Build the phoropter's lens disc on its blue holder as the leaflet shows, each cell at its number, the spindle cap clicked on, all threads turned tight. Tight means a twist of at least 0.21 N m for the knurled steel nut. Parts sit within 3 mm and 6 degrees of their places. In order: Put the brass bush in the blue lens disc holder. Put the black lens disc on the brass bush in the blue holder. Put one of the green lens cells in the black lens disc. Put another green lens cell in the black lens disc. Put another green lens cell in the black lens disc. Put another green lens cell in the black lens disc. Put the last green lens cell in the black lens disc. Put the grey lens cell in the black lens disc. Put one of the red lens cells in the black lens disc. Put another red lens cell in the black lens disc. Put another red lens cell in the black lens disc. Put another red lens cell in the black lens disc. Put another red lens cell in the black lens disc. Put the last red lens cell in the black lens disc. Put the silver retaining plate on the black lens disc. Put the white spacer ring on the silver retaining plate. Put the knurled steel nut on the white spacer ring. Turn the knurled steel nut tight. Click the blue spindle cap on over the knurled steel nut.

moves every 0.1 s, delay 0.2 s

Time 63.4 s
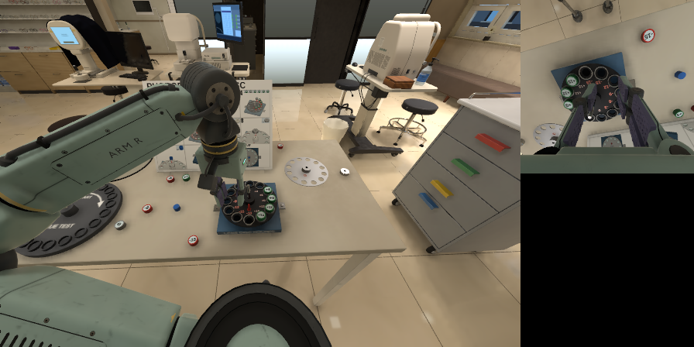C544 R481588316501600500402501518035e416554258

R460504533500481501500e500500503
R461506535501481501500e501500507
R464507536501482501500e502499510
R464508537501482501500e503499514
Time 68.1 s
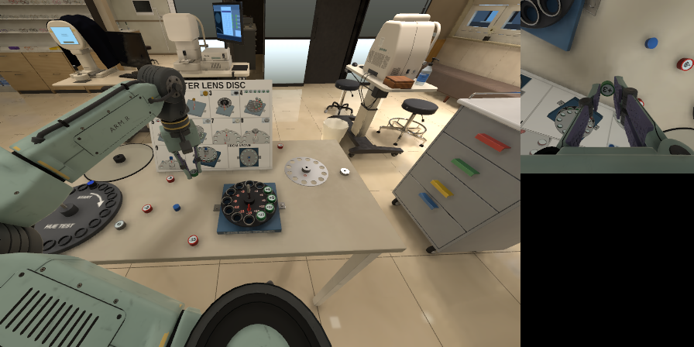C544 R451595348499600500412499453022e417555266

R556493490500507499500e510490518
R556495491499507499500e512490522
R556498492499507499500e514490525
R555500492500507500500e515491526
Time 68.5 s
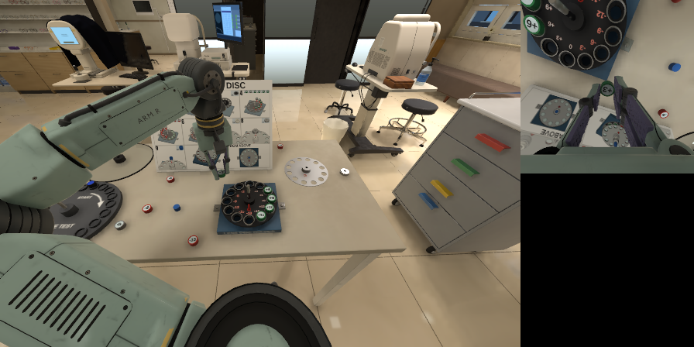C544 R475591343500600500407500462022e421549271

R548504493500506500500e514493523
R539508494500505499500e512496519
R524511496500504499500
R512512498
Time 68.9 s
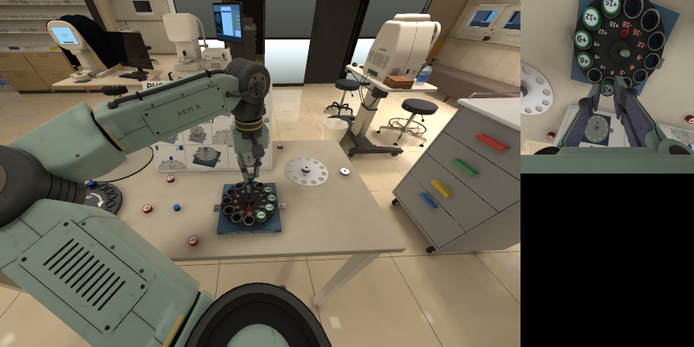C544 R496592339499600500404499471022e427545281

R504510500500501499500
R501507500
R499504500
R499502500
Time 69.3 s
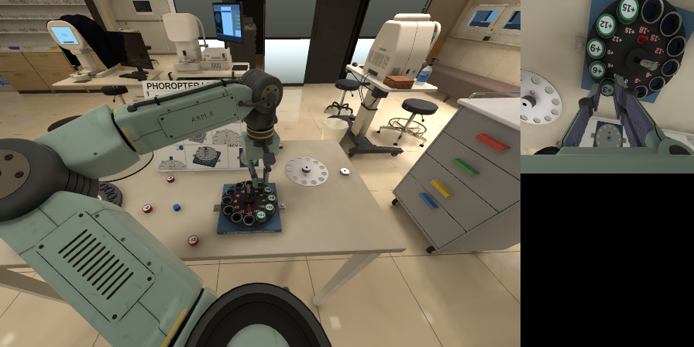C544 R501596339500600500403500474022e429546285

hold
hold
hold
R500502501
R500504501
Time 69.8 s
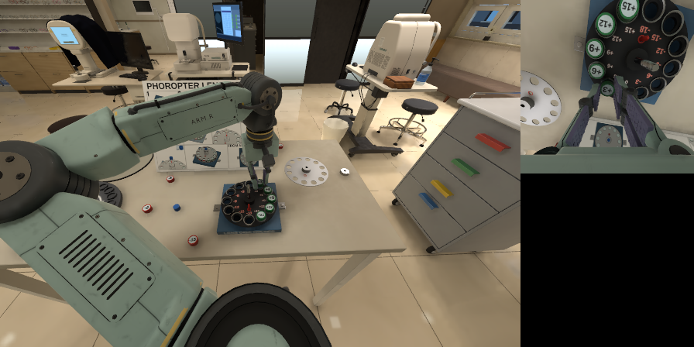C544 R501597339500600500403500474022e429546285

R500504500
R500503500
R500502500
R500502500
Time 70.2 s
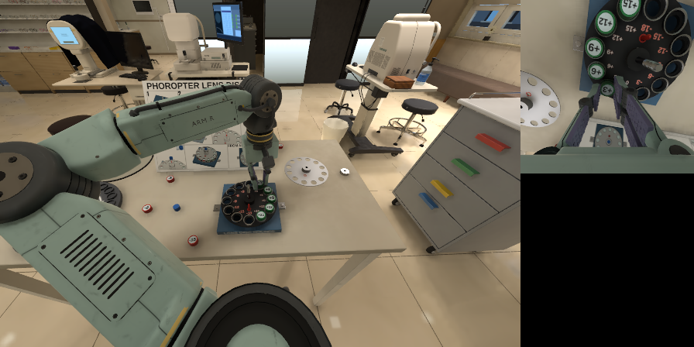C544 R501598339500600500403500474022e429547286

hold
hold
hold
R500500500500500500513
hold
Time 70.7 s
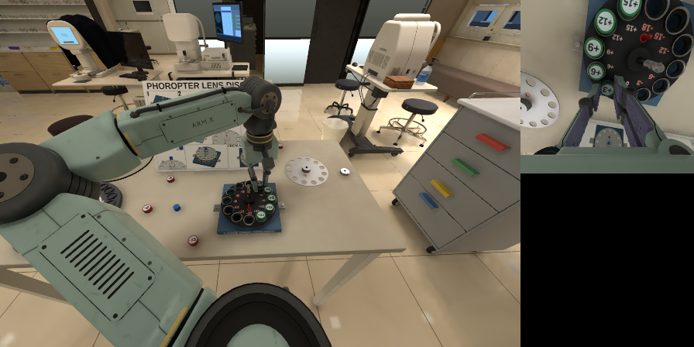C544 R501599339500600500403500474022e428547286

hold
hold
hold
hold
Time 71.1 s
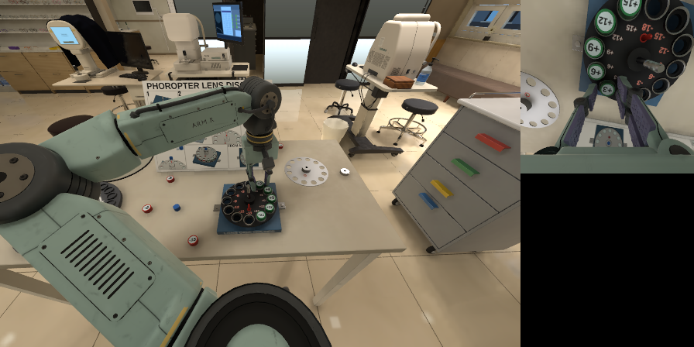C544 R501599339500600500403500474035e428547286

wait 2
R497490500500501500500
R492481499500502500500
R477479497500503500500
R462485495500504500500e485504473
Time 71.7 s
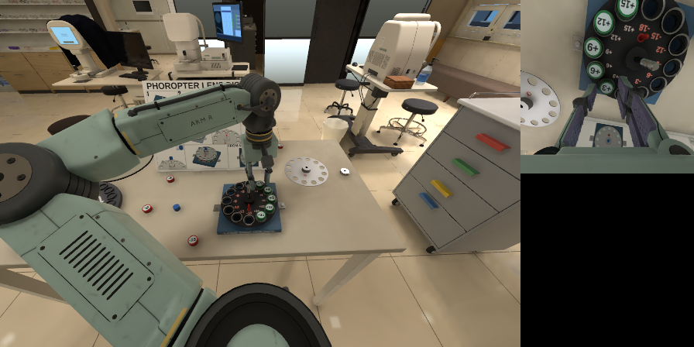C544 R500596339500600500403500475035e428547285

R453490492500504500500e481508466
R449493489500505500500e480513464
R448496487500505500500e482516464
R449498486499505501500e485513464
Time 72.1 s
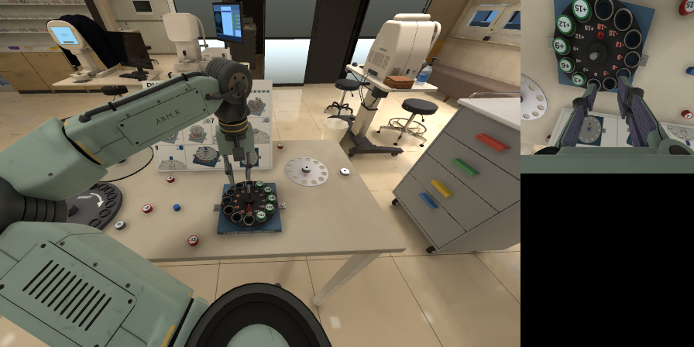C544 R484590336500600500402500481035e423549275

R448499484499505501500e491502458
R449500483500505501500e493501457
R450502482500505501500e496500458
R450503482500505501500e499498459
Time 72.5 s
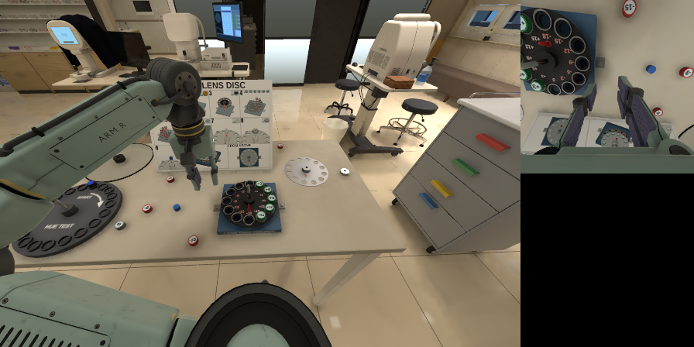C544 R461589330501600500401501488035e416553258

R449503481500505501500e500501462
R450504481500505500500e503497463
R450506481499505500500e503500467
R451506481499505501500e502505473
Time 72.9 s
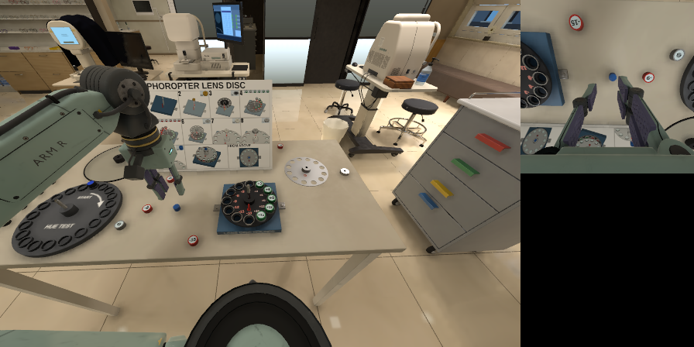C544 R440590322500600501400500496035e415554240

R450508481500505501500e505500473
R452510481500505501500e505500476
R458512483500504501500e502506482
R467514487500504500500e499511488
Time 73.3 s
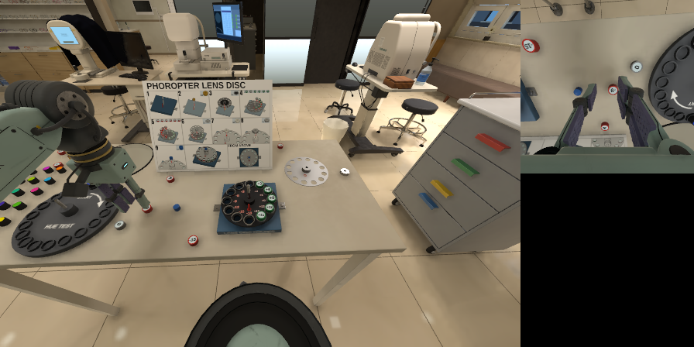C544 R419594314501600500400501503035e416555228

R480513493500503501500
R490512496
R496510499
R499507500500500500500
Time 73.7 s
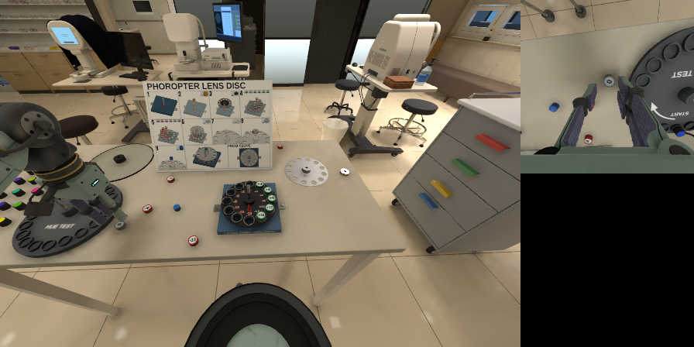C544 R407599309500600500400500508035e416559222

hold
R500501500
R500501500
hold
hold
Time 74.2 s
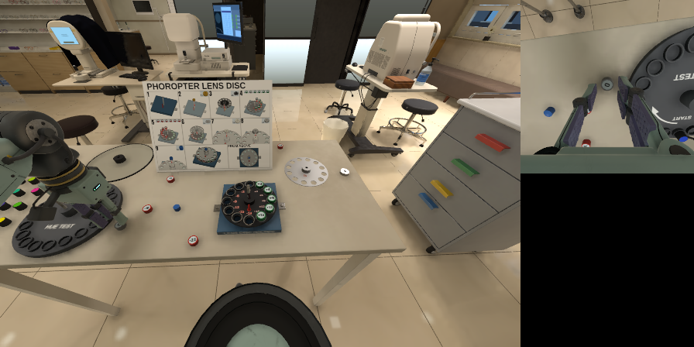C544 R406602309500600500400500509035e416560221

hold
R500500500500508500500
R500500500500517500500e500501500
R500500500500525500500e503491499
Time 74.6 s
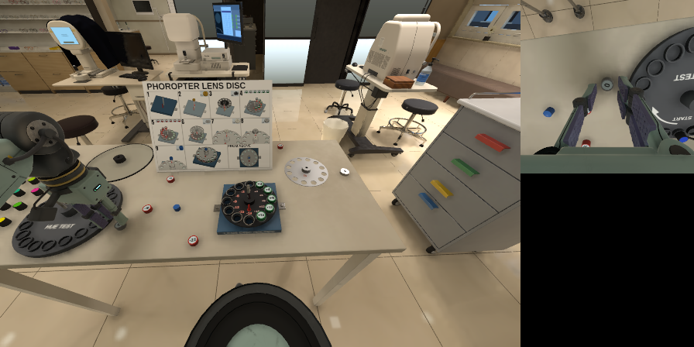C544 R406602309500600500400500510035e416561221

R500500500500531500500e502494499
R500500500500536500500e499503500
R500501500500540500500e498507500
R500500499500541500500e502495498
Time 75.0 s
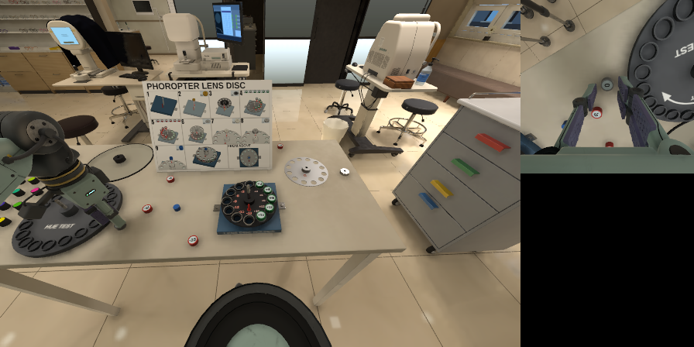C544 R406602309500600500412500548035e416559221

R501500499500540500500
R500500500500535500500e499503500
R500502501500526500500
R500506500500514500500
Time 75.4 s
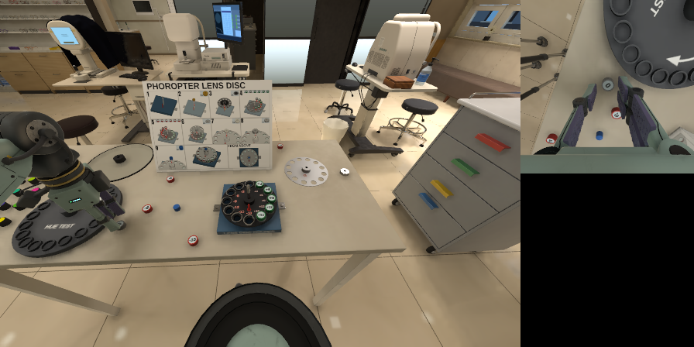C544 R406602309500600500454500589035e416560221

R501512500
R500512500500501500500
R499508500
R500504499
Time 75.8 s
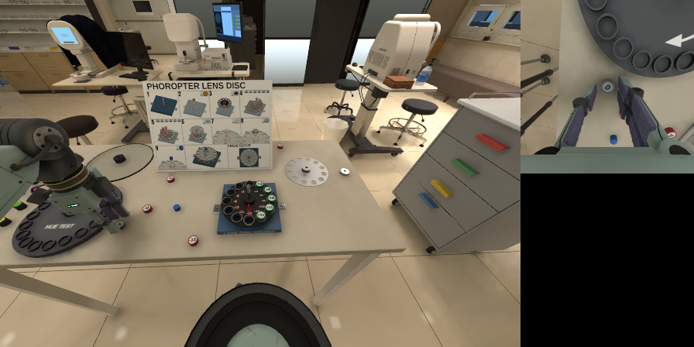C544 R406606309500600500471500596035e415563221

hold
R500500500
hold
R500500500500500500480
R500500500
hold
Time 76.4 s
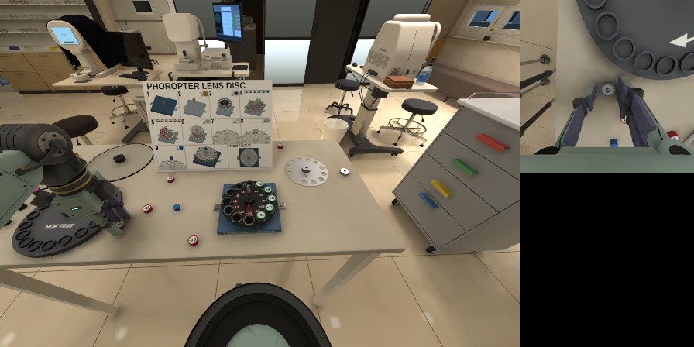C544 R406607309500600500471500596035e415564221

hold
hold
hold
hold
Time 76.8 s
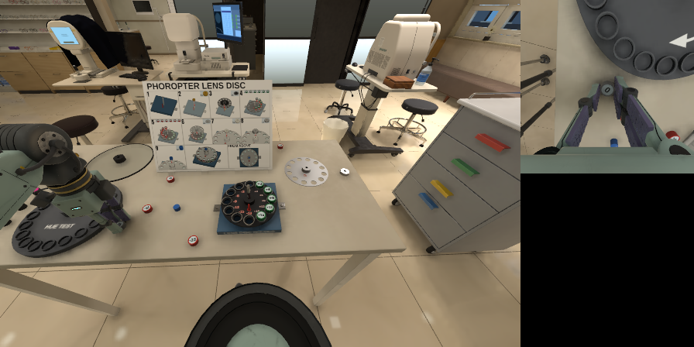C544 R406607309500600500471500596023e415564221

hold
R500500500500500500490
hold
hold
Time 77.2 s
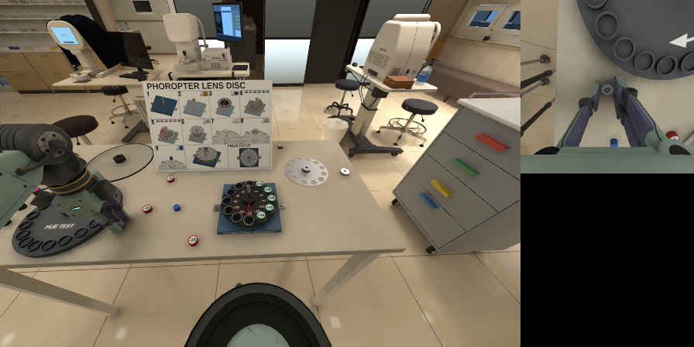C544 R406607309500600500471500596022e415564221

hold
hold
R500489500e502492501
R502478501500499500500e503486502
R510470504500494500500e504480505
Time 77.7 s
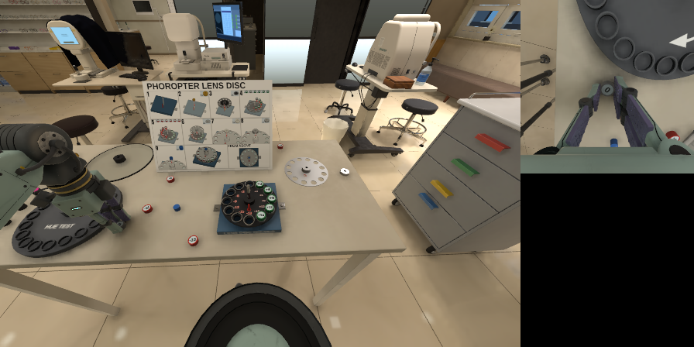C544 R406607309500600500471500596022e415564221

R520469508500488500500
R533475512500481500500
R543483516500475500500e505476514
R549489518500471500500
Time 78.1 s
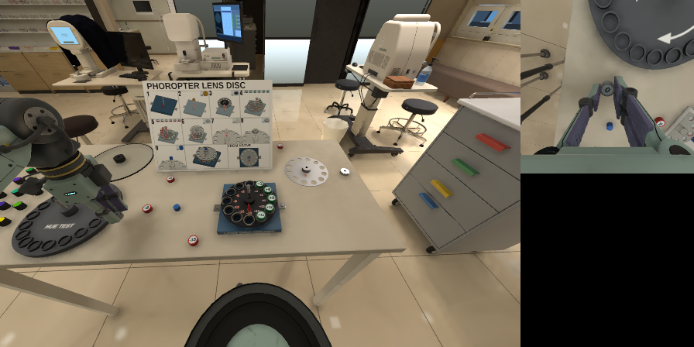C544 R410596310500600500462500593022e417556223

R550492519500469499500e502485522
R550494519500468499500e497497527
R549495519500469499500e496500530
R551496519500468499500e497500534
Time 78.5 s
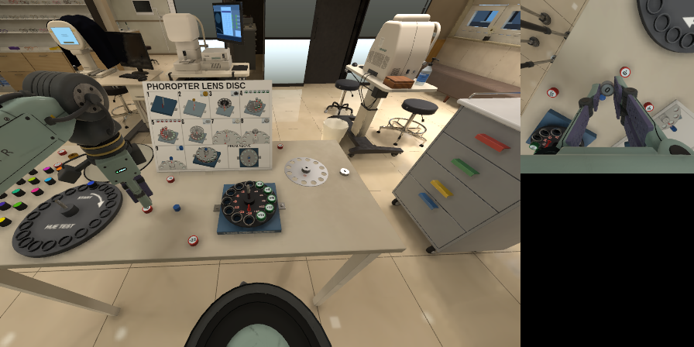C544 R430590318499600500429499570022e419548230

R550497519500468499500e499499537
R550499519500468499500e501498538
R549500518501468500500e503498539
R551501519501467500500e505499543
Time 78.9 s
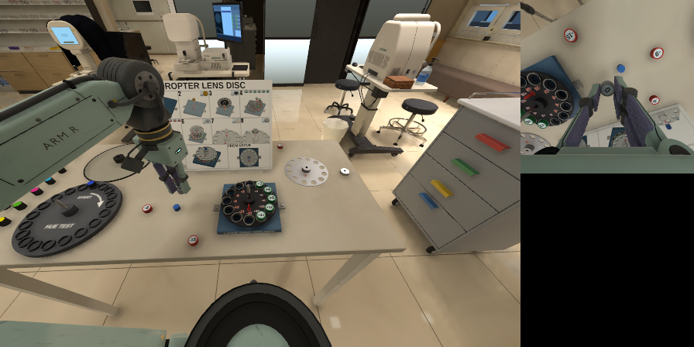C544 R451588325500600500405500530022e418547244

R549502519500468499500e509495541
R549505518500468499500e512494541
R548507518501469500500e512503545
R542510516501472500500e511508541
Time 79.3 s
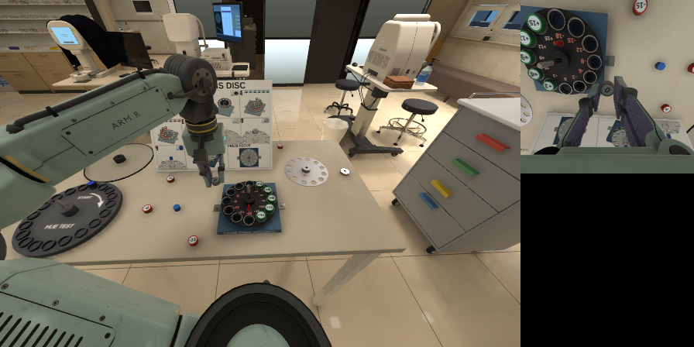C544 R473589333499600500401499484022e421545262

R533512513500476499500e510504530
R520512507500482499500e505507519
R508512503501488499500e499514511
R502511501e496515506
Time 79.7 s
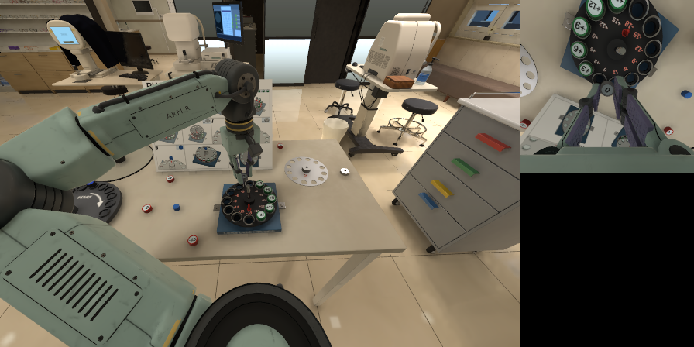C544 R491592340499600499416499446022e426545279

R500507500500498500500
R500503500
R500502500
hold
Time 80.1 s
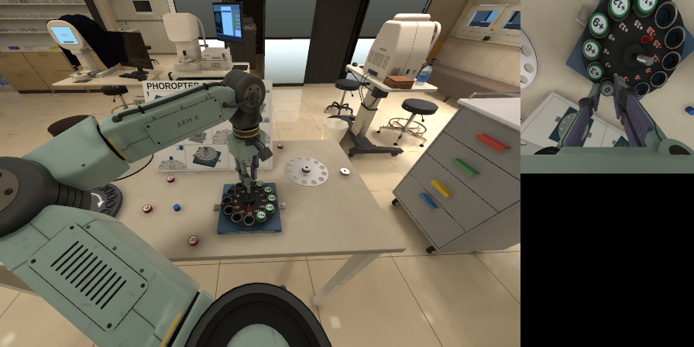C544 R493597341500600500423500437022e425550282

hold
hold
R500501500
R500503500
R500504500
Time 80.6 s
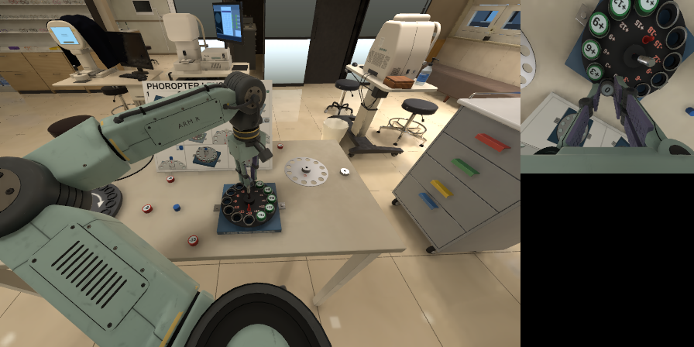C544 R493597341500600500423500437022e425550282

R500504500
R500503500
hold
hold
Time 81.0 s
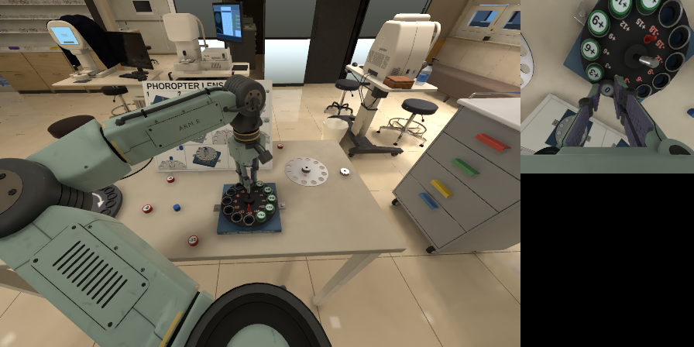C544 R493599341500600500423500437022e425551282

R500500500
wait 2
R500498500
R500496499
hold
R500500500
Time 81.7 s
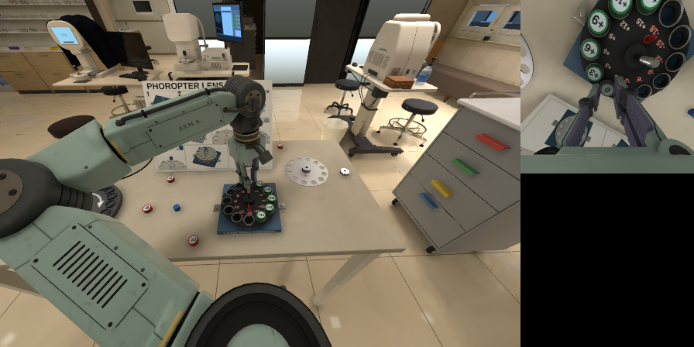C544 R493599341500600500423500437022e425551282

R500502500
R500503500
hold
R500501500
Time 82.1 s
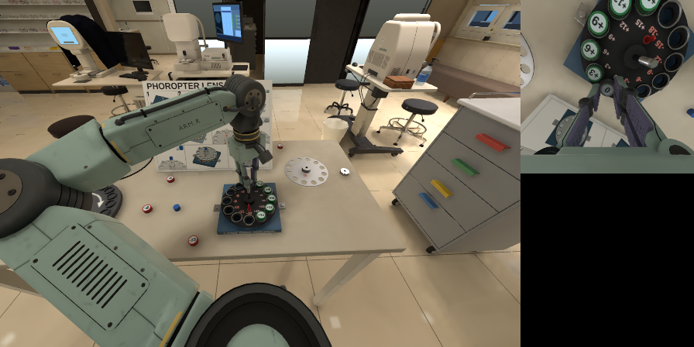C544 R493599340500600500423500437022e425551282

hold
hold
R500500500500500500513
hold
hold
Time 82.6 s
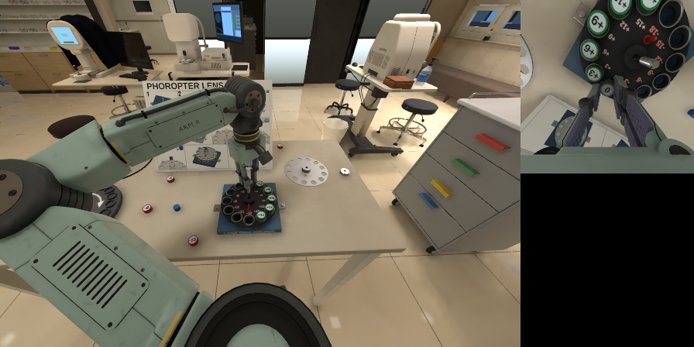C544 R493599340500600500423500437022e425551282

hold
hold
hold
R497490501500501500500
R491480502500502500500
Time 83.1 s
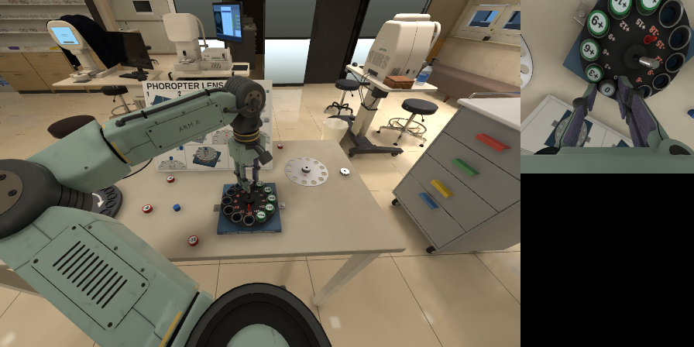C544 R493599340500600500423500437035e425551282

R475480504500504500500
R459486507500505500500e490504482
R449492509500505500500e488508479
R446496510500505500500e488512481
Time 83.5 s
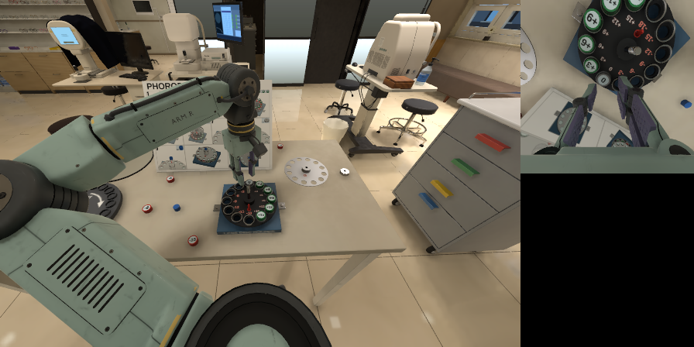C544 R488593341500600500420500439035e424551280

R443500510500506500500e489513483
R443502510500506501500e493502481
R443504510500506501500e496495481
R445505510500506501500e496500487
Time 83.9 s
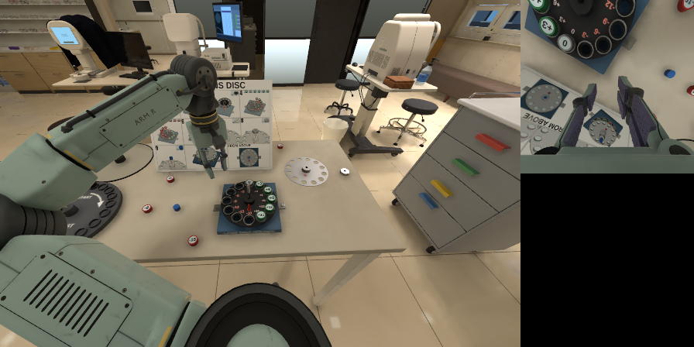C544 R465591345501600500416501446035e419555272

R444508510500506501500e495508492
R446511510501506501500e495512495
R452513508501505501500e496511497
R463514507500504501500e499502498
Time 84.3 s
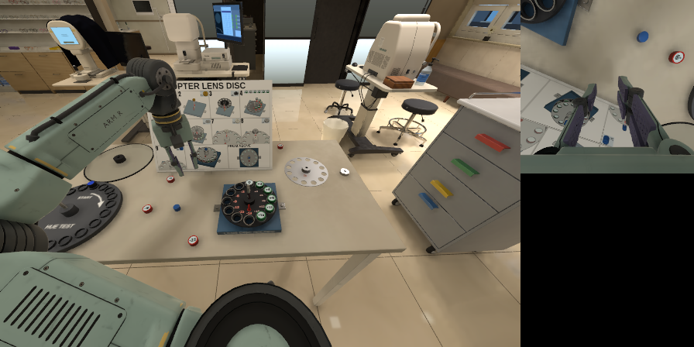C544 R442593350501600499411500454035e417556267

R477514505500503501500e501494497
R487513503e500497496
R495509501501501501500e499501498
R499506501e499502499
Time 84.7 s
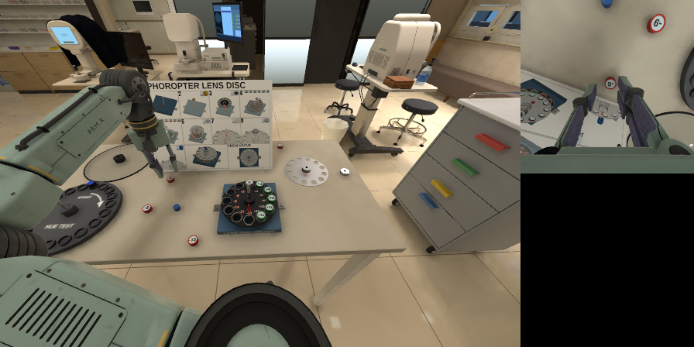C544 R425599353501600499409500460035e416558265

R500504500
hold
hold
hold
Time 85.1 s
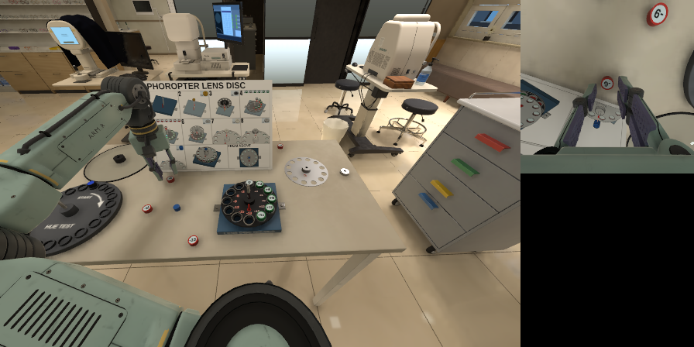C544 R424602353500600500408500460035e416559265

hold
R501505500
R501510500
R500512500
R500510500
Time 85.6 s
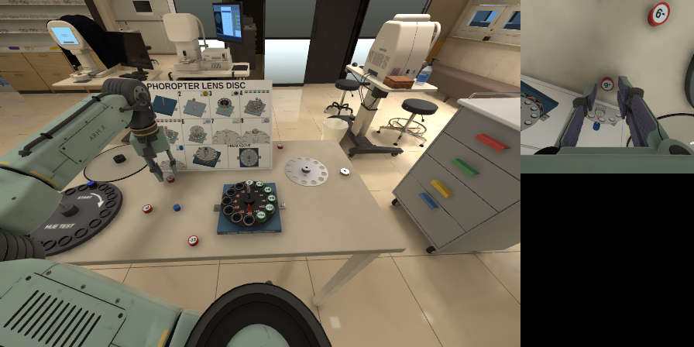C544 R424603353500600500408500460035e416559265

R500506500
R500503500
hold
R500501500
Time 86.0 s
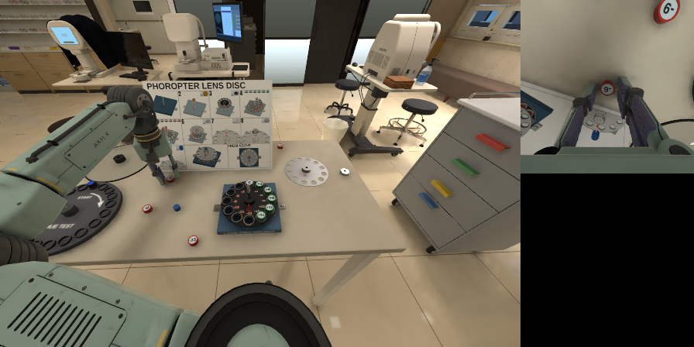C544 R424607353500600500408500460035e415561264

hold
hold
R500500500500500500480
hold
hold
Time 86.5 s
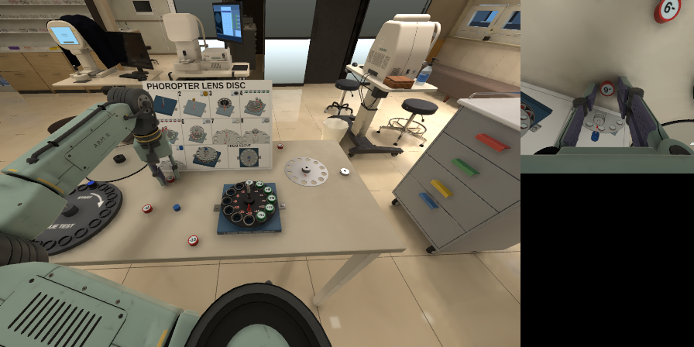C544 R424607353500600500408500460035e415562264

hold
hold
hold
hold
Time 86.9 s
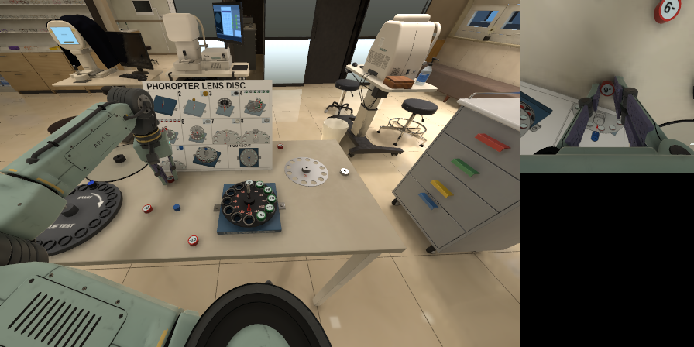C544 R424607353500600500408500460022e415562264

R500500500500500500490
hold
hold
hold
